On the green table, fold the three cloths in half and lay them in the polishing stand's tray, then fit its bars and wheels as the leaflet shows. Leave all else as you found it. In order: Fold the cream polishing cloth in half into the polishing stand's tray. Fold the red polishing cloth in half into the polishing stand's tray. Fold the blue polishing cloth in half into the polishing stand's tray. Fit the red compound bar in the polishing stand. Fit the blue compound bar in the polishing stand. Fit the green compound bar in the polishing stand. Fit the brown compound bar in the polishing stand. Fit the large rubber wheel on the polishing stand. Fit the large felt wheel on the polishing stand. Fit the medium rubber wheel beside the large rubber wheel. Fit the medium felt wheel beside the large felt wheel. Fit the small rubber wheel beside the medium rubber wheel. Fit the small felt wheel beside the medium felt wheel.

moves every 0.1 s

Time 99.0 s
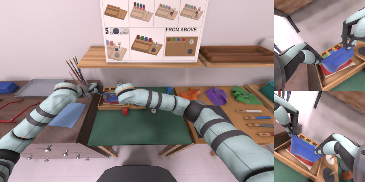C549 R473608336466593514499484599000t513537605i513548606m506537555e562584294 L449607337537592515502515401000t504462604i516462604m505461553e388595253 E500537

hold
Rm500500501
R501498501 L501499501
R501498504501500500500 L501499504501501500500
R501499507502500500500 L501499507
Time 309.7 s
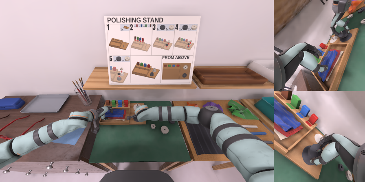C544 R504649338493600500498500600045t512508605i518566605m503566605e577585296 L457632327513597522453526415036t513485605i518437605m503436605e381590253 E500537

R501503499
R501504499
R501504499
R501504499
R501504499
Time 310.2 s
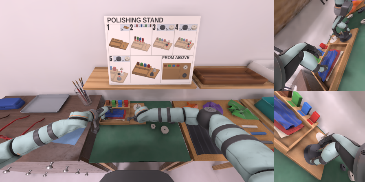C544 R504652338493600500498500600045t512508605i518566605m503566605e577587296 L457632327513597522453526415036t513485605i518437605m503436605e381589253 E500537

R501503499e497499501
R501502499
R501502499
hold
hold
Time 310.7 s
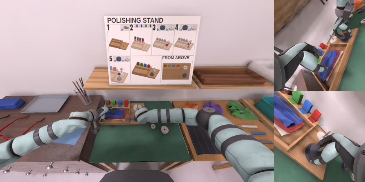C544 R504655338493600500498500600045t512508605i518566605m503566605e576587296 L457632327513597522453526415036t513485605i518437605m503436605e381590253 E500537

R500498499
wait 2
Rt501509499i499495499m500496499
Rt501500500i500499500m500499500
Rt500499500i500501500m500501500
Rt500499500i500502500m500502500
Rt499499500i500503500m500503500
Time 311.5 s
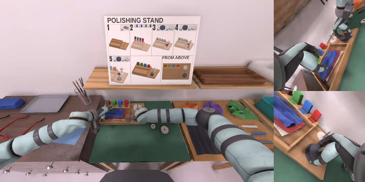C544 R503655338493600500498500600049t513506605i518568605m503567606e576587296 L457632327513597522453526415036t513485605i518437605m503436605e381590253 E500537

Rt500498500i500503500m500503500
Rt500493500i500509500m500510500
Rt500491500i500511500m500512500
Rt500494500
hold
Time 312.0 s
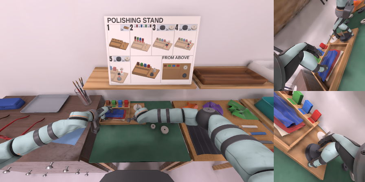C544 R503654338493600500498500600066t512499605i518578605m503577606e576587296 L457632327513597522453526415036t513485605i518437605m503436605e381590253 E500537

hold
hold
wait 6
R501494499
R502485499
R504482499
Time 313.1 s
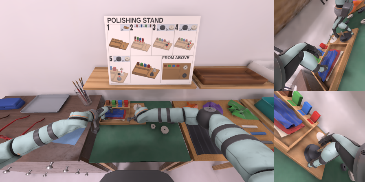C544 R504653338493600500498500600070t512498605i518580605m503580605e577586296 L457632327513597522453526415036t513485605i518437605m503436605e381590253 E500537

R506485499
R511488499501500500500
R520491498
R526495497501500500500
R529497495e525493494
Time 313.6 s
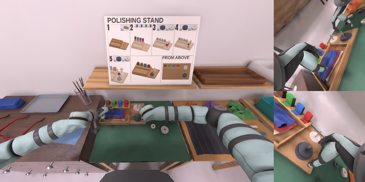C544 R512647337493600502498498600070t512498605i518580605m503580605e586583295 L457632327513597522453526415036t513485605i518437605m503436605e381590253 E500537

R529498492501501500500e525493492
R527498490e525495490
R526499488501500500500e524497489
R526501485e524498488
R525502483e523497487
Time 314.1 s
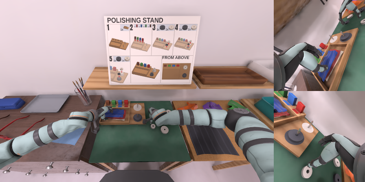C544 R525646333493600503499497600070t512498605i518580605m503580605e600580290 L457632327513597522453526415036t513485605i518437605m503436605e381590253 E500537

R524503482501500501500e522498485
R524502482
R523503482
R522503483
R521503485501500500500
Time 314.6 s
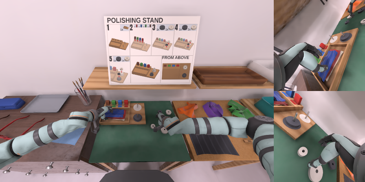C544 R540649323492600504499496600070t512498605i518580605m503580605e612579281 L457632327513597522453526415036t513485605i518437605m503436605e381590253 E500537

R519504486
R517505486
R516506488
R514506490e508497491
R510505492e505497495
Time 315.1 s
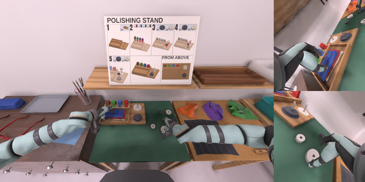C544 R549652316492600505499495600070t512498605i518580605m503580605e618578273 L457632327513597522453526415036t513485605i518437605m503436605e381590253 E500537

R505502496
hold
hold
hold
R500501499
R500503499
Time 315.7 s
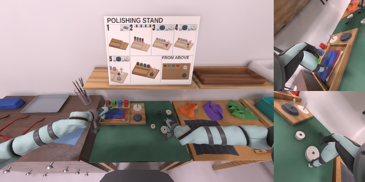C544 R550653315492600505499495600070t512498605i518580605m503580605e619578273 L457632327513597522453526415036t513485605i518437605m503436605e381590253 E500537

R500504500
R500505500499500500500
R500506499
R501506500499500500500
R501505500
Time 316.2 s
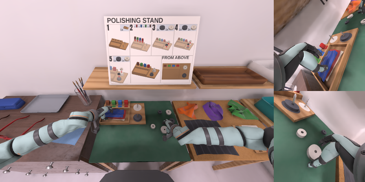C544 R550657316492600504499496600070t512498605i518580605m503580605e618580273 L457632327513597522453526415036t513485605i518437605m503436605e381590253 E500537

R500503499
R500501499
hold
R500499499
hold
Rt500502500i500497500m500498500
Rt500504500i500495500m500495500
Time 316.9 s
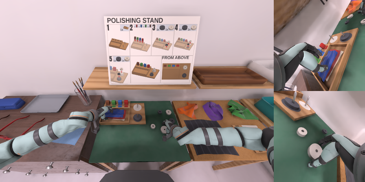C544 R550658316492600503499496600068t512499605i518579605m503580605e618581273 L457632327513597522453526415036t513485605i518437605m503436605e381590253 E500537

Ri500495500
Rt500504500i500495500m500495500
Rt500504500i500494500m500495500
Rt500504500i500494500m500495500
Rt500504500i500495500m500495500
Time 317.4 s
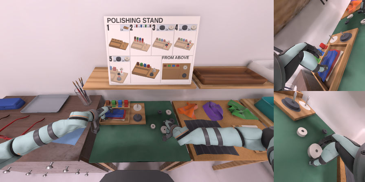C544 R550658316492600503499496600055t513504605i518571605m503572606e618581273 L457632327513597522453526415036t513485605i518437605m503436605e381590253 E500537

Rt500504500i500495500m500495500
Rt500504500i500495500m500495500
Rt500504500i500495500m500495500
Rt500499500i500501500m500494500
Ri500501500m500494500
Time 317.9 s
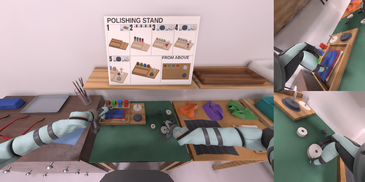C544 R550658316492600503499496600048t512506605i518568605m503565606e618581273 L457632327513597522453526415036t513485605i518437605m503436605e381590253 E500537

Rt500503500i500498500m500499500
Rt501511499i499493499m500499499
Rt501518499i499489499m501497499
Rt501518498i499489498m501495498
Rt501518498i500488498m501493498
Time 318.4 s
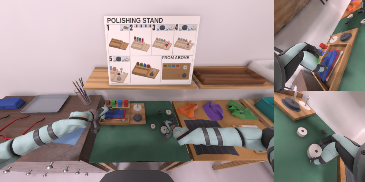C544 R550658316492600503499496600045t513508605i518566605m504565605e618581273 L457632327513597522453526415036t513485605i518437605m503436605e381590253 E500537

hold
Rt500518498
Rm500494499
hold
R500497499
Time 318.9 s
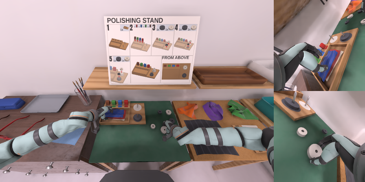C544 R550658316492600503499496600044t512508605i518566605m504564605e618581273 L457632327513597522453526415036t513485605i518437605m503436605e381590253 E500537

R499492501
R497486503
R495484505
R494484506
R492487508e495493510
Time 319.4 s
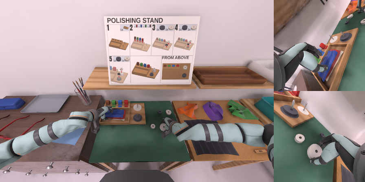C544 R548652318492600503499497600044t512508605i518566605m503564605e618578275 L457632327513597522453526415036t513485605i518437605m503436605e381590253 E500537

R490489511
R488490514501500500500
R486490516
R484491518502500500500
R483492519
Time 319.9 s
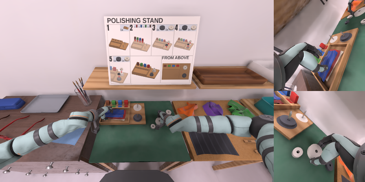C544 R541648326492600505499495600044t512508605i518566605m503564605e612577281 L457632327513597522453526415036t513485605i518437605m503436605e381590253 E500537

R482492520502500500500
R481493521e481499517
R481493521
R482492520501500500500
R483491520
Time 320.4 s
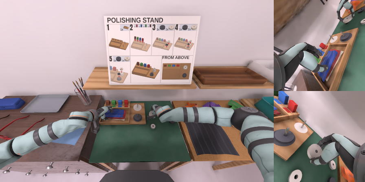C544 R530644339492599507499493600044t512508605i518566605m503564605e602577289 L457632327513597522453526415036t513485605i518437605m503436605e381590253 E500537

R484492521
R484492521
R483492520t502518498
R483493519
R484494518e480497510
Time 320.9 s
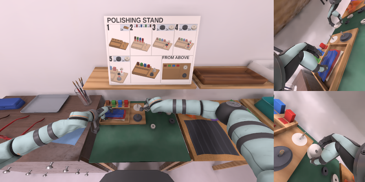C544 R521641350492599507499493600044t513508605i518566605m503564605e591577295 L457632327513597522453526415036t513485605i518437605m503436605e381590253 E500537

R484495516e480497509
R484497514e480499508
R483497512
R483498510
R483498508
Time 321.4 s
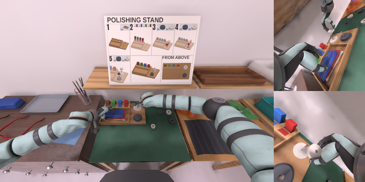C544 R511640358492599507499493600044t513508605i518566605m503564605e580576300 L457632327513597522453526415036t513485605i518437605m503436605e381589253 E500537

R483499506
R484499505
R486499504
R491498502
hold
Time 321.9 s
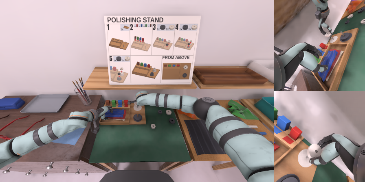C544 R503640361492599507499493600044t513508605i518566605m503564605e571577301 L457632327513597522453526415036t513485605i518437605m503436605e381589253 E500537

R501498499
hold
hold
hold
R501499499
R502500499
